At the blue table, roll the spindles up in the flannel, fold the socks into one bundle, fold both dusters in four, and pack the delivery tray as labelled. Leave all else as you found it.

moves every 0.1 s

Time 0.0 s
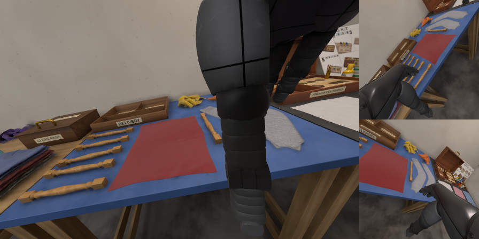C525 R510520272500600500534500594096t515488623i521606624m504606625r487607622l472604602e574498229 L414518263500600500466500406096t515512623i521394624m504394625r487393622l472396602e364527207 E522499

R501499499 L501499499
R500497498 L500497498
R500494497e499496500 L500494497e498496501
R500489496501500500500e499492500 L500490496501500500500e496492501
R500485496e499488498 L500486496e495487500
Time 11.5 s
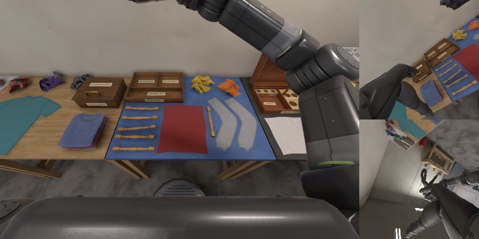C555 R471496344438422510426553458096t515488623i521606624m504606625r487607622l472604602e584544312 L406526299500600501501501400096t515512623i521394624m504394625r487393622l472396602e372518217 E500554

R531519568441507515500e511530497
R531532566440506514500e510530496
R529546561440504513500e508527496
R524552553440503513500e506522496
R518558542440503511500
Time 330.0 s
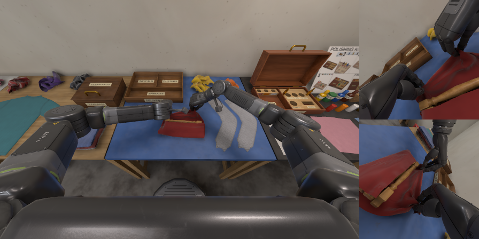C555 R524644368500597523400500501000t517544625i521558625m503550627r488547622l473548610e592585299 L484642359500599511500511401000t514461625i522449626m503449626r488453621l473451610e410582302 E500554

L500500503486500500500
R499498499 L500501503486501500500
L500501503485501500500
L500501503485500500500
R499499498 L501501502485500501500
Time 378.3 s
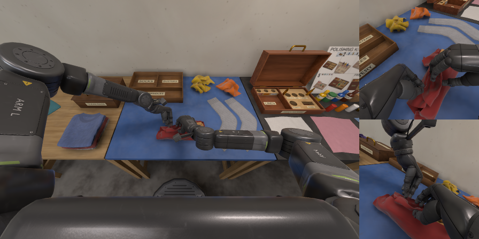C555 R499640332466592520481472594023t515528625i522566627m504565626r487565622l471571610e598595288 L486643340525585454451470418000t513459625i521449626m503452626r488453622l472451610e414543309 E500554

Rt500496500i499504499m500505499l501502499
hold
Rm500501500
hold
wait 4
R502495500499500499500
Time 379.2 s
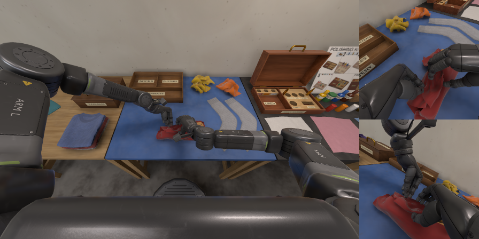C555 R499640332466592520481473594032t515523625i521570626m504570625r488570622l472572609e598595288 L486643340525585454451470418000t513458625i521449626m503452626r488453622l472451610e414543309 E500554

R505490501
R508485502498501499500
R511483503497501498500
R516482506497500497500 L499496500501499500500
R521484510496499497500 L497493501502499500500
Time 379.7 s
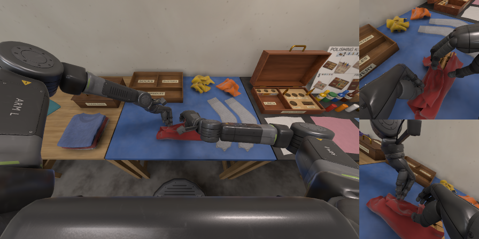C555 R505632334470594516481478596032t515523625i521570626m504570625r488570622l472572609e602589290 L486642340525586455451471418000t513458625i521449626m503452626r488453622l472451610e414542309 E500554

R524487514494499496500e516473503 L496489503503499500500e495492496
R526491516494499496500e515473502 L495487504503498501500e493492496
R526494516494499496500 L494485507504497501500e494491496
R526494516494499496500 L493484510505497501500e495489496
R526495517494499496500 L492485512505497503500m501505497e498489497
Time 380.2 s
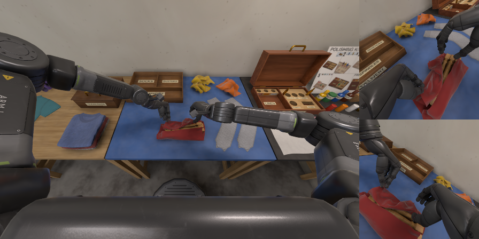C555 R519629343477597504478490597032t515523625i521570626m504570625r488570622l472572609e610576290 L482636345525589463456476414000t513458625i521449626m503452626r488453622l472451610e411537307 E500554

R525497518494499496500 L492487514504496504500e502487498
R523500520493499496500 L492489515504495504500e503490499
R522501522493499496500 L492488517505495504500e502492499
R520504522493498496500 L493492517504496504500
R518506522493498495500 L493494518504496504500e505496501
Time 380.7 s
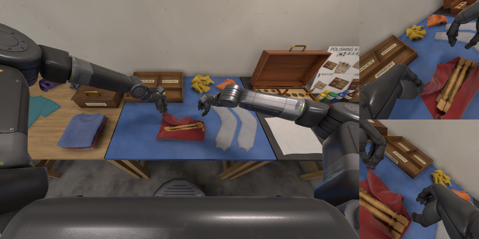C555 R531630354484598491475505597032t515523625i521570626m504570625r488570622l472572609e612569291 L478631354521593471464480409000t513458625i521449626m503453625r488453622l472451610e412532307 E500554

R515506520494498496500 L494500517505495504500e507500503
R513505516495499497500 L495505518505494503500e507504504
R510502512496499497500 L497509516504494502500e505512505
R508501509497499498500 L498509515503495502500e505513505
R504501504 L498509512503496503500e505514505
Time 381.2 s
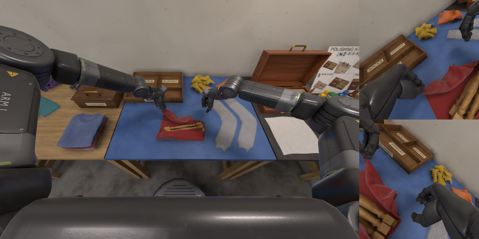C555 R538633361489598482473514595032t515523625i521570626m504570625r488570622l472572609e608567295 L476635363519596480474485405000t513458625i521449626m503453625r488453622l472451610e415535308 E500554

L499507511503496502500e504512504
L499506508502497501500e503510503
L499504506501498501500e501510502
L499502503501499501500
hold
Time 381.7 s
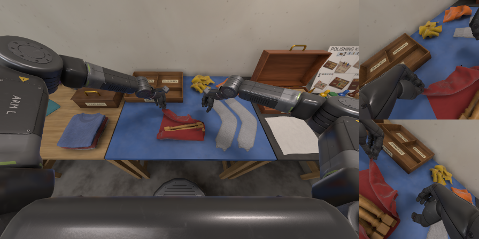C555 R538632361489598483473514595032t515523625i521570626m504570625r488570622l472572609e608566295 L476637367517597483479487403000t513458625i521449626m503453625r488453622l472451610e416540310 E500554

hold
hold
hold
hold
R499499499
R499499499500500499500
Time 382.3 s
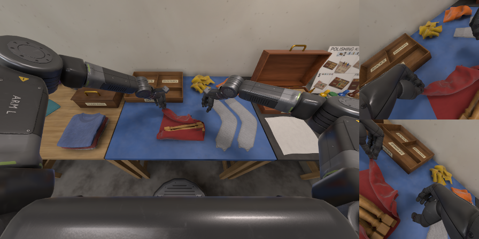C555 R538632361489598483473514595032t515523625i521570626m504570625r488570622l472572609e608566295 L476637367517597483479487403000t513458625i521449626m503453625r488453622l472451610e416540310 E500554

hold
hold
R495501499497501499500 L499499499500501499500
R490504498495502497500 L498499499500502498500e493509499
R485506498492502494500 L497500499500504498500e488513497
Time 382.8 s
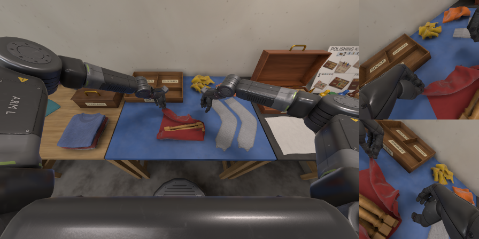C555 R536633361491597479475518595032t515523625i521570626m504570625r488570622l472572609e605567297 L475637368518597483477487404000t513458625i521449626m503453625r488453622l472451610e414541309 E500554

R481508498490503493500 L497501500500506497500
R479510498488504492500 L497500500500507496500
R480511497488504491500 L497500500499507496500
R481511497489503492500 L497500500499507497500e487522495
R482512497490503493500 L497499500500507497500
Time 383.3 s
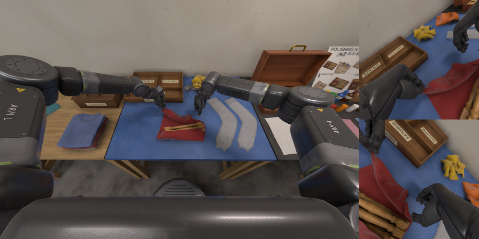C555 R526639359503591459485541590032t515523625i521570626m504570625r488570622l472572609e589568307 L475638368521595479465487407000t513458625i521449626m503452625r488453622l472451610e408549307 E500554

R484514496492502494500 L497499500500507497500
R485514496495501494500 L498499500500507496500
R489512497497501496500 L499500499500505497500
R493509498498501497500 L499499499500504498500
R498504498 L499499499
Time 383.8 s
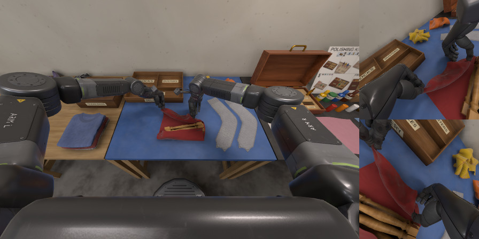C555 R520646358510586450492551586032t515523625i521570626m504570625r488570622l472572609e576571311 L473638368524594476455489412000t513458625i521449626m503452625r488453622l472451610e404557305 E500554

R499501498
L501499499
R501499499
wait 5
R501499499 L502498499
hold
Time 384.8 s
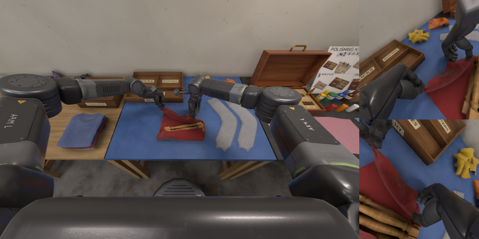C555 R519646358510586450492551586032t515523625i521570626m504570625r488570622l472572609e575571311 L473638368524594476454489412000t513458625i521449626m503452625r488453622l472451610e404557305 E500554

hold
hold
R500502501
R500506502
R498507502
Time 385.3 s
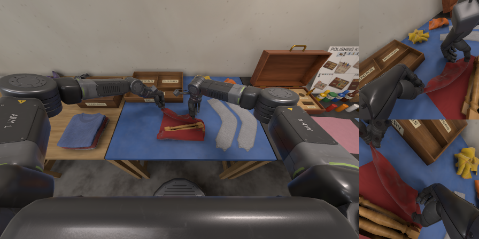C555 R519648358510586450492551586032t515523625i521570626m504570625r488570622l472572609e574572311 L474638368524594476454489412000t513458625i521449626m503452625r488453622l472451610e404557305 E500554

R497506501
R498503500
R500501499
hold
hold
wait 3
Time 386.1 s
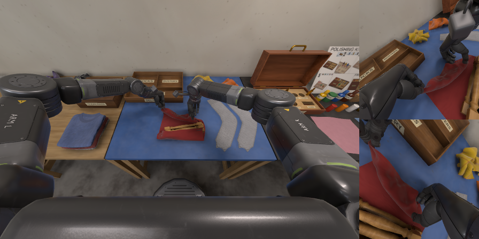C555 R519650359510586450492551586032t515523625i521570626m504570625r488570622l472572609e573573311 L474638368524594476454489412000t513458625i521449626m503452625r488453622l472451610e404557305 E500554

hold
hold
R500500499
R500501499
R500501499
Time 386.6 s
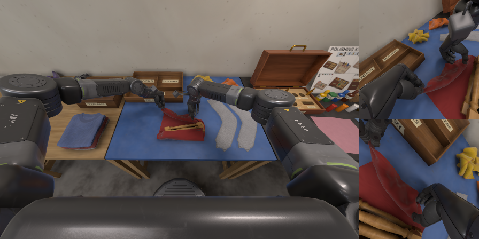C555 R518650359510586450492551586031t515523625i521569625m504570625r488570622l472572609e573574311 L474638368524594476454489412000t513458625i521450626m503452625r488453622l472451610e404557305 E500554

R501501499
Ri501501500
hold
Ri501502500
Ri500503501
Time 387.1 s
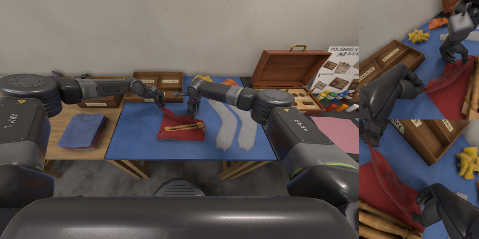C555 R519651359510586450492550586031t515523625i521568625m504570625r488570622l472572609e573574311 L474638368524594476454489412000t513458625i521450626m503452625r488453622l472451610e404557305 E500554

hold
Ri500504501
hold
hold
R503500500501501499500i500505501
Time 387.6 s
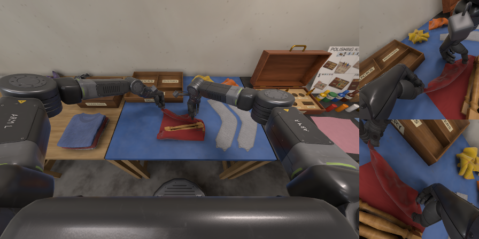C555 R519651359510586450492550586031t515523625i521568625m504570625r488570622l472572609e573574311 L474638368524594476454489412000t513458625i521450626m503452625r488453622l472451610e404557305 E500554

R507501503503503498500
R511501507505506497500
R514500510507508497500i500506501
R516499511508508496500 L501499499
R517499512508508495500i500507501
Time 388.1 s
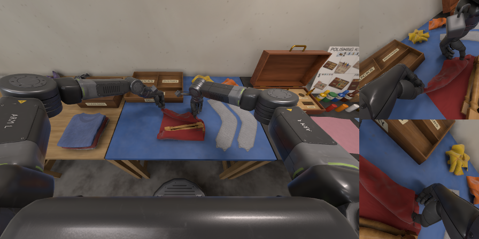C555 R524651364510590458503542591031t515523625i521569625m504570625r488570622l472572609e575573311 L474638368524594476454489412000t513458625i521450626m503452625r488453622l472451610e404557305 E500554

R515499511508508496500
R512499508507507497500
R508498504504504498500
R504499502502502499500
R501499500
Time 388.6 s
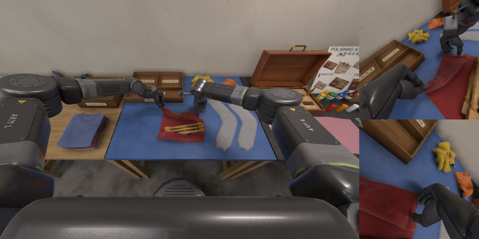C555 R529651368510593466514533593033t515523625i521573626m504570625r488570622l472572609e577572310 L474638368524594476454489412000t513458625i521450626m503452625r488453622l472451610e404557305 E500554

hold
Ri501501500
hold
Ri501500500
Ri500499500
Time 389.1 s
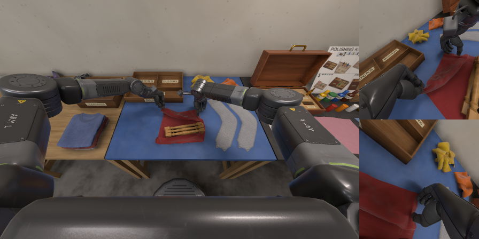C555 R529651368510593466514533593033t515523625i522573626m504570625r488570622l472572609e577572310 L474638368524594476454489412000t513458625i521450626m503452625r488453622l472451610e404557305 E500554

hold
Ri500499500
Ri500499500
R501499500i500498500 L500500499501500500500
R502499501 L500502501503499501500
R504499503500499500500 L500505503505497503500
R507499505 L501507505508496504500
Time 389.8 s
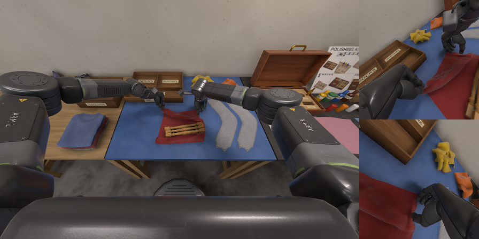C555 R530651369511593466514533594031t515523625i521570626m504570625r488570622l472572609e577572310 L473640370522596482457493410000t513458625i521450626m503452625r488453622l472451610e405556305 E500554

R509499506500499501500 L500510506510495505500e511490506
R509499507500499501500 L501511505510495505500e508500504
R509498507 L502511504510495504500e500515499
R509499508500499500500 L501512504511494503500e493530494
R508498508500498500500 L499511505511493503500
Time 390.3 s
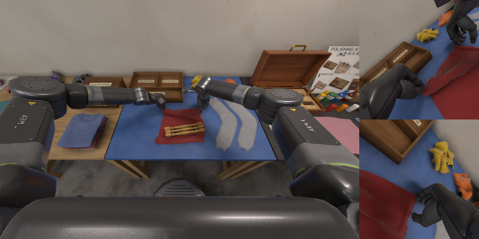C555 R534651373510593466512533594031t515523625i521570626m504570625r488570622l472572609e577572310 L473647374516599502466507406000t513458625i521450626m503452625r488453622l472451610e406560305 E500554

R508499507 L499511506511493503500
R508499507500499501500 L500510505510493503500
R507499505500499501500 L500508503508494503500
R505499503 L500505502506496502500
hold
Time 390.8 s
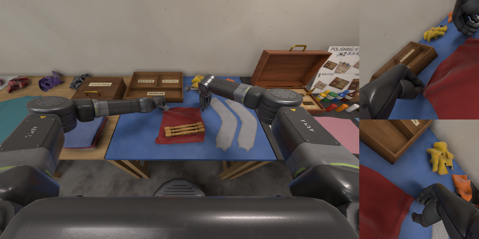C555 R538651376510593466509534594031t515523625i521569626m504570625r488570622l472572609e577573310 L473651376511598517475519405000t512458625i521450625m503452625r488453622l472451610e405573302 E500554

L500499499501499500500
hold
L500499499
hold
hold
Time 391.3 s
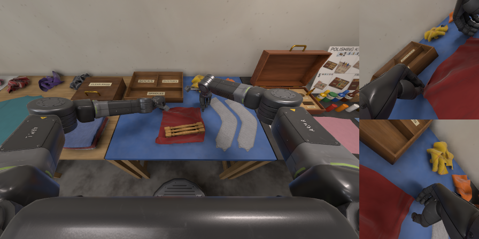C555 R537651376510593466510534594031t515523625i521569626m504570625r488570622l472572609e577573310 L473651377511598517476519405000t512458625i521450625m503452625r488453622l472451610e405574302 E500554

hold
R501493498501499502500i499501500 Lt504481493
R502487497503498504500 Lt504490496i500503499m501498499r499494500l499495500
R503480496505497506500 Lt503505499i500491500m500488500r499483502l499485500
R502477493505497507500 Lt502515500i500484500m501483500r500483500l499481501
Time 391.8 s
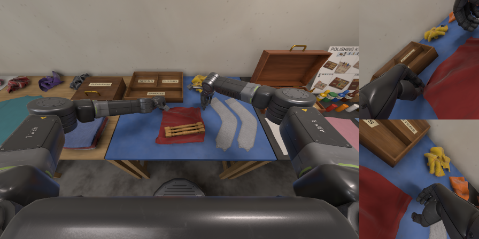C555 R538645375505595471504529596032t515523625i520570626m504570625r488570622l472572609e583571308 L473651376511598517475519405000t513460624i521447626m504445625r487443623l471442610e405574302 E500554

R502476484507497506500e532487489 L500493498t503517500i499483499m500486501l500487500
R500477474508497505500 L499486498499500501500t501513500m500490500r501493499l501494499
R499480465508498503500 L498478497498500501500t500505500i500495500l502496499
R498486460508499501500 L498475493498500501500
R497488459508498501500 L496474484497500501500t500499500l501498500
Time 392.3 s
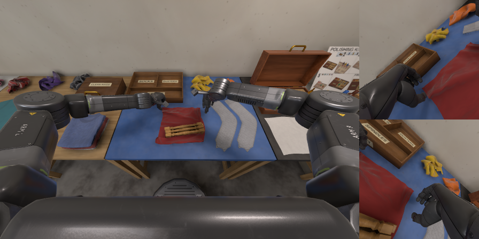C555 R537636360500599486499514599032t515523625i520570626m504570625r488570622l472572609e601566301 L472642374509598515475517405028t515475624i521432625m504432625r488433622l473430609e402568302 E500554

R497489459508498501500 L495477474496499502500t500499500e484481494
R496490458508499500500 L495482466496499502500e483483492
R496492457508499500500 L495486462497499501500e483489490
R495497458508498500500 L495488461497499501500e484493489
R495503459508498499500 L496489460496498501500e485494489
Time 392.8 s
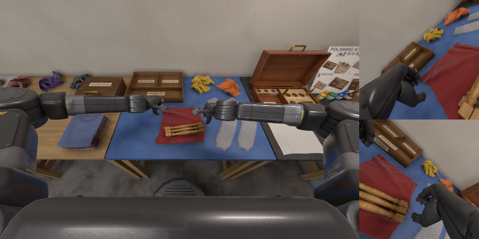C555 R535632339500600502496498600032t515523625i520570626m504570625r488570622l472572609e611567292 L469634356506599509477510403027t515474624i521432625m504432625r488433622l473430609e393561297 E500554

R494506459508498499500 L496490460496498501500e486495489
R494506461508499500500 L497493460497499501500e488496490
R495506465507499500500 L500499460499499501500
R496505471506499500500e499512496 L502503460
R497504477505499500500 L503506460501499500500
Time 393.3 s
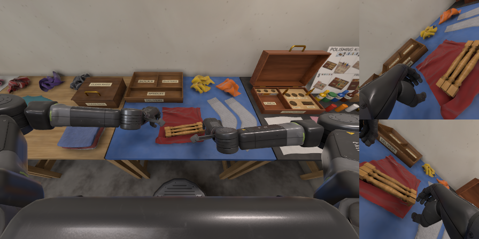C555 R533635323500599514494486599032t515523625i520570626m504570625r488570622l472572609e612575289 L469633337505600506479507402027t515474624i521432625m504432625r488433622l473430609e387562292 E500554

R497502483503499500500 L503506461501499500500
R498501490 L503506465501499500500
L502505471501499500500e500509498
L502504478
L502502484500499500500
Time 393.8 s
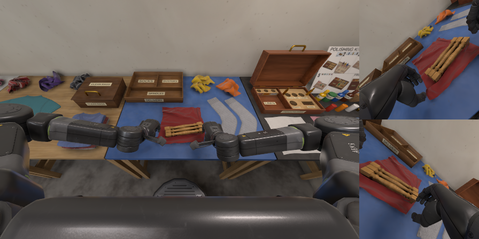C555 R532636319500599517494483598032t515523625i520570626m504570625r488570622l472572609e612577288 L470636320505599509481510402027t515474624i521432625m504432625r488433622l473430609e386567290 E500554

R500499500501500500500 L501501491
hold
hold
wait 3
L499499500
hold
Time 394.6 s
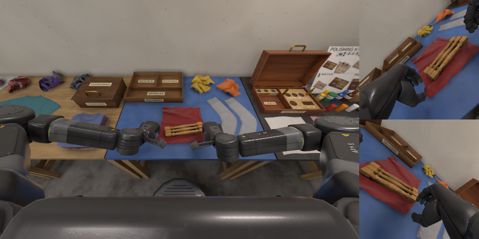C555 R532636319500598518494482598032t515523625i520570626m504570625r488570622l472572609e612577288 L470636318505599509482510402027t515474624i521432625m504432625r488433622l473430609e387568290 E500554

hold
hold
L500501501498499501500t500506500i500494500m500494500r500493499l500494500
L501503503494497501500
L502504504491496502500
L503506505488495503500r500498500
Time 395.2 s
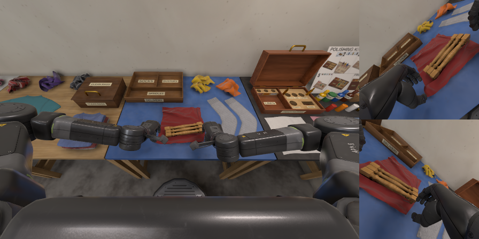C555 R532636319500598518494482598032t515523625i520570626m504570625r488570622l472572609e612577288 L470637319504600501485502401038t515479624i521427625m504427625r488426621l473425609e388568292 E500554

L503507506486494503500
L503507506486493503500
L503507506486493503500e515495513
L503508506485493503500e515495513
L503509505486493503500e514498511
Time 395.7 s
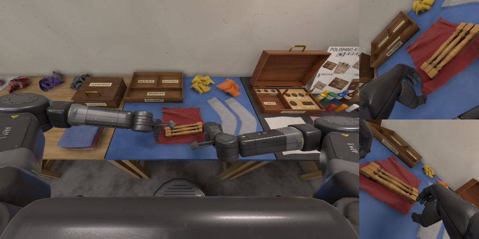C555 R532636319500598518494482598032t515523625i520570626m504570625r488570622l472572609e612577288 L472642322500597475498475403039t515480624i521426625m504426625r488426621l473424609e396566299 E500554

L502510503488494502500
L502512501490495502500
L502514499492495502500
L502512498494496502500
R500499499 L501508498496497501500
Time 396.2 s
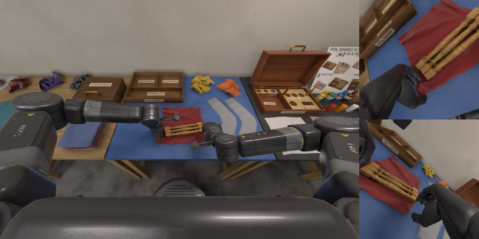C555 R532636319500598518494482598032t515523625i520570626m504570625r488570622l472572609e612578288 L473649322499591458509458410039t515480624i521426625m504426625r488426621l473424609e402569302 E500554

L501503498
hold
hold
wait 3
L499500499
hold
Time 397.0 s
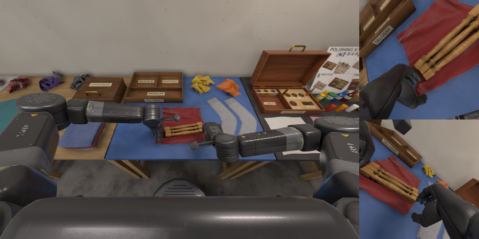C555 R532636319500598518494482598032t515523625i520570626m504570625r488570622l472572609e612578288 L473650321500590456510457410039t515480624i521426625m504426625r488426621l473424609e402570302 E500554

hold
hold
Lt500495500i500505500m500505500r500504500l500505500
hold
Lt500495500i500505500m500505500r500504500
Lt500496500i500505500m500505500r500504500l500505500
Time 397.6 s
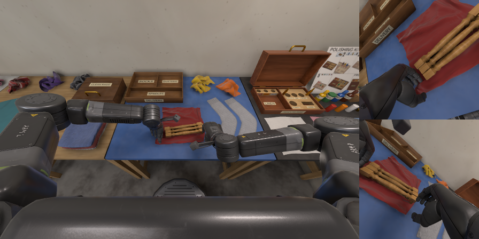C555 R532636319500598518494482598032t515523625i520570626m504570625r488570622l472572609e612578288 L473650321500590456510457410028t515475624i521431625m504432625r488430621l473429609e402570302 E500554

Lt500496500i500505500m500505500r500504500l500505500
Lt500496500i500505500m500505500r500504500l500505500
Lt500496500i500505500m500505500r500504500l500505500
Lt500496500i500505500m500505500r500504500l500505500
Lt500496500i500505500m500505500r500504500l500505500
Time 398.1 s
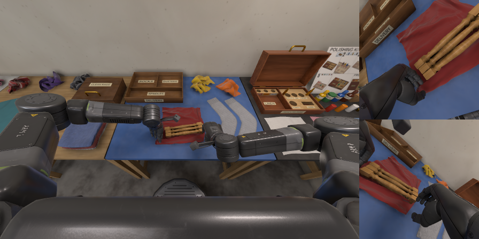C555 R532636319500598518494482598032t515523625i520570626m504570625r488570622l472572609e612578288 L473650321500590456510457410016t515469624i521438625m504439625r488436621l472437609e402570302 E500554

Lt500496500i500505500m500505500r500504500l500505500
Lt500496500i500505500m500505500r500504500l500505500
Lt500496500i500505500m500505500r500504500l500506500
Lt500496500i500506500m500505500r500504500l500506500
Lt500496500i500506500m500505500r500504500l500506500
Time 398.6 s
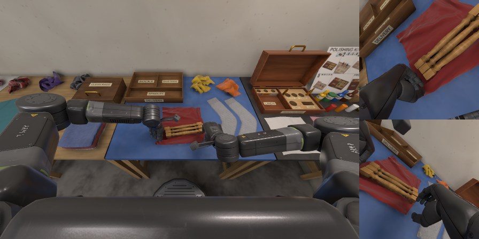C555 R532636319500598518494482598032t515523625i520570626m504570625r488570622l472572609e612578288 L473650321500590456510457410003t515464624i521446626m504446625r488442621l472445609e402570302 E500554

Lt500496500i500506499m500505500r500504500l501506500
Lt500495500i500506499m500505500r500504500
Lt500495500m500504500r500505500
Lt500494500r500505500
Lt500493499r500505500
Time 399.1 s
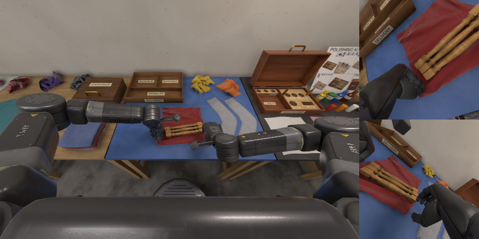C555 R532636319500598518494482598032t515523625i520570626m504570625r488570622l472572609e612578288 L473650321500590456510457410000t515461626i521451625m504452626r488449622l473451609e402570302 E500554

Lt500492499r500505500
Lt501490497i499506498m501503499
Lt502484493i499509496m501505497
Lt502477491i498512495m501506496
Lt502478492m500506497
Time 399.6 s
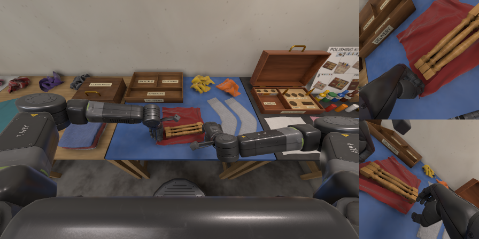C555 R532636319500598518494482598032t515523625i520570626m504570625r488570622l472572609e612578288 L473650321500590456510457410000t514457625i521450626m504453625r488453622l473451609e402570302 E500554

hold
hold
hold
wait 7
L499496498501501500500
L498493496503502500500
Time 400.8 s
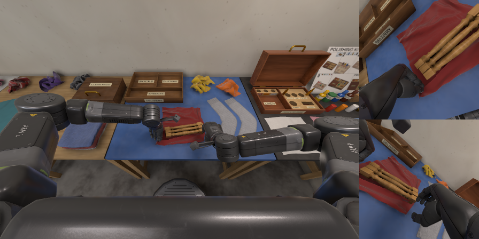C555 R532636319500598518494482598032t515523625i520570626m504570625r488570622l472572609e612578288 L473649321499590457509458410000t513456625i520449626m503453626r488453622l473451609e402570302 E500554

L497489495504503499500
L497487493505503498500
L497487491506504498500
L497488489507504498500
L496490487507505497500
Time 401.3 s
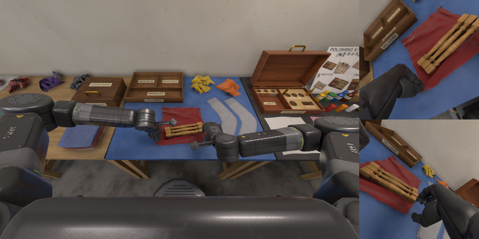C555 R532636319500598518494482598032t515523625i520570626m504570625r488570622l472572609e612578288 L471643317500595467501467405000t513456625i520449626m503453626r488453622l473451609e397567299 E500554

L495493485507506495500e483496488
L495495484507506495500
L496495485507506496500
L498496487505505497500
L499497491503503497500t502500500i501500500m501497500r500496500l500496500
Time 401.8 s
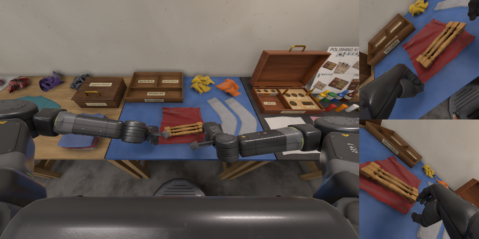C555 R532636319500598518494482598032t515523625i520570626m504570625r488570622l472572609e612577288 L470641311504598478490479403000t513456625i520449626m503453626r488453622l473451609e389567293 E500554

L499498495t501501499i502500500m501496500
Lt501501499i502500500
L500500499500500500500
Lt500497498i500502499m500500499
Lt500495499i499503499m500501499
Lt501494499
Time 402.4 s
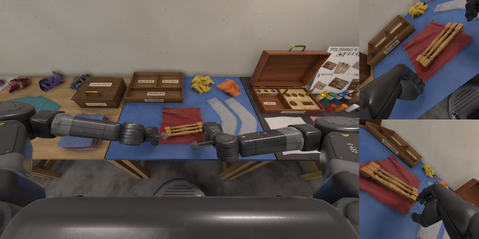C555 R532636319500598518494482598032t515523625i520570626m504570625r488570622l472572609e612577288 L470641310505598479489480403000t514458624i522448626m504450625r488449622l473447609e388567292 E500554

L500499500500501500500t501495499
L500499501501503500500t501500499i500499499m500498500r500496500l499497500
L499500501502506500500t501508500i500496499m500490501r500490500l500495500
L499500502502509499500t500514500i500490499m500491500r500491500l499488500
L499500503503511499500t501512500i500489500m500489500r500489500l500489500
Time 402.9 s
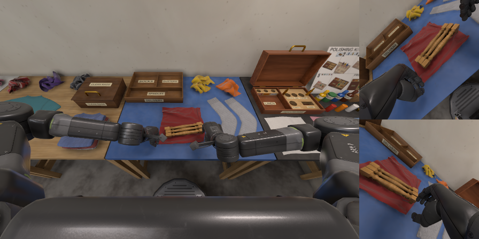C555 R532636319500598518494482598032t515523625i520570626m504570625r488570622l472572609e612577288 L469641311504598480481481404005t515463624i522444625m504442626r488442621l472442609e387566290 E500554

L499499505504514499500i499491500l500491500
L499500505504517499500m500495500
L500500505504518499500e494491496
L499501505504517499500e495490497
L499500506504518498500
